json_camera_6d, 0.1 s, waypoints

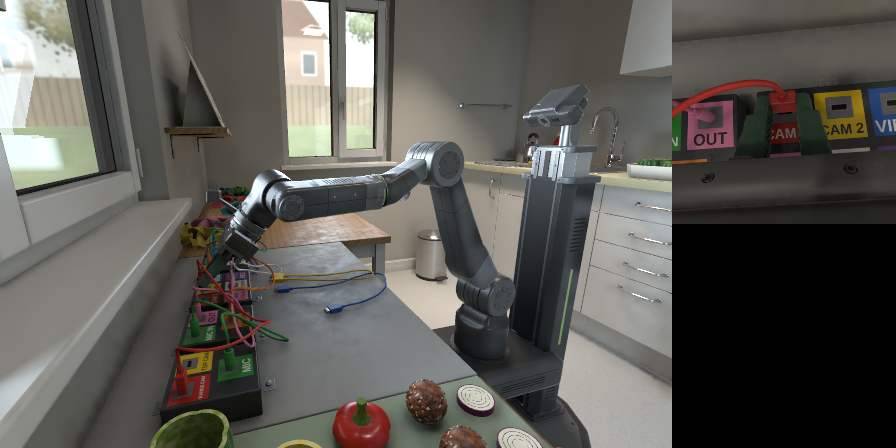R -262 109 660, -62 78 1, -28 -23 93, 19. Base. Camera 1103, -2 -97 -25
{"arm": {"position": [-0.262, 0.109, 0.660], "rotation": [-0.730, -0.580, -0.362, -0.278, -0.232, 0.932], "gripper": 0.019}, "base": [0.000, 0.000, 0.000]}

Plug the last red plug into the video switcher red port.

{"arm": {"position": [-0.262, 0.108, 0.659], "rotation": [-0.728, -0.579, -0.366, -0.279, -0.237, 0.930], "gripper": 0.000}, "base": [0.000, 0.000, 0.000]}
